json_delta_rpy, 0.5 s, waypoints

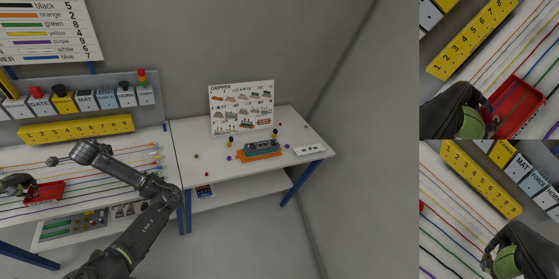R 505 -179 158, -1 -1 -100, 100 8 -1, 3, tips 15 34 125, 16 59 126, 6 44 68, -10 42 60, -22 41 54. L 526 130 44, 0 0 -100, -97 26 0, 8, tips 15 -31 124, 15 -64 126, 7 -44 70, -10 -42 62, -21 -40 56. Base. Camera -40 -428 815, 65 -24 -72, -29 -96 7

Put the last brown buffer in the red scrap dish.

{"right": {"position": {"x": 11.9, "y": 128.9, "z": -12.0}, "rotation": {"roll": 0.2, "pitch": 0.0, "yaw": 5.2}, "grip": 0.00, "thumb": {"thumb_x": -0.1, "thumb_y": 3.3, "thumb_z": -0.6}, "index": {"index_x": 0.5, "index_y": -4.3, "index_z": -1.2}, "middle": {"middle_x": 0.0, "middle_y": 0.0, "middle_z": 0.2}, "ring": {"ring_x": -0.1, "ring_y": -0.7, "ring_z": -0.6}, "little": {"little_x": 0.2, "little_y": 0.0, "little_z": 0.1}}, "left": {"position": {"x": -11.3, "y": 60.1, "z": 70.5}, "rotation": {"roll": -0.1, "pitch": -0.1, "yaw": 4.6}, "grip": 0.09, "thumb": {"thumb_x": 0.1, "thumb_y": 1.4, "thumb_z": 1.0}, "index": {"index_x": 0.0, "index_y": -0.5, "index_z": 0.0}, "middle": {"middle_x": -0.2, "middle_y": 0.8, "middle_z": 4.0}, "ring": {"ring_x": -1.0, "ring_y": 0.0, "ring_z": 2.0}, "little": {"little_x": -0.2, "little_y": 1.0, "little_z": 2.6}}}
